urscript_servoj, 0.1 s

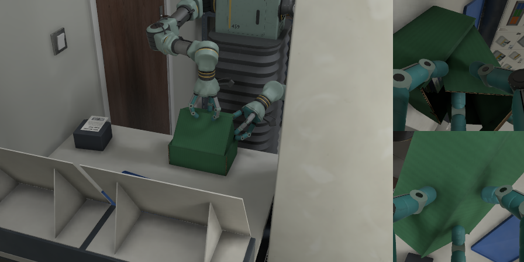R joints 81 12 -82 79 119 -116 104, 544 -19 193, 0 0 -100, 100 2 0, 58, tips 0 -37 147, 32 18 146, -32 18 147. L joints 16 32 -44 121 16 -58 -84, 522 88 120, 82 -40 -41, 57 50 65, 31, tips 0 23 146, 20 -11 146, -22 -13 146. Torso joints 490. Base. Camera 1935 469 1051, -79 -30 -54, -35 94 -1
servoj([1.4217, 0.2029, -1.4306, 1.3736, 2.0806, -2.0234, 1.8068]) # right
rq_move(151) # right
set_thumb([0.000, -0.037, 0.147]) # right
set_index([0.032, 0.018, 0.146]) # right
set_middle([-0.032, 0.018, 0.147]) # right
servoj([0.2827, 0.5603, -0.7675, 2.1095, 0.2856, -1.0049, -1.4620]) # left
rq_move(200) # left
set_thumb([0.000, 0.023, 0.146]) # left
set_index([0.020, -0.011, 0.146]) # left
set_middle([-0.022, -0.013, 0.146]) # left
set_torso([0.490])
set_base([0.000, 0.000, 0.0000])

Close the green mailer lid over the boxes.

servoj([1.4198, 0.2033, -1.4312, 1.3771, 2.0739, -2.0213, 1.8084]) # right
servoj([0.2200, 0.6242, -0.7440, 2.1896, 0.2748, -1.0051, -1.4408]) # left
rq_move(197) # left
set_index([0.020, -0.012, 0.146]) # left
set_middle([-0.022, -0.012, 0.146]) # left
